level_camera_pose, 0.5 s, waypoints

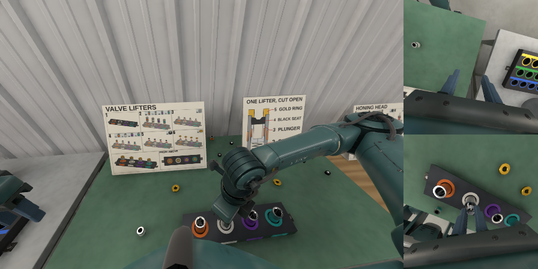R 75 411 160, 0 100 0, 68 0 73, 17. L -409 338 126, 0 100 0, -99 0 -12, 50. Base. Head -7 38. Camera 511, 0 62 79, 100 0 0
R519603290500600500568500573017 L398584281500600500401500488050 B500500500 E500500

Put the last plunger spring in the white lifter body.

R519607290500600500568500573000
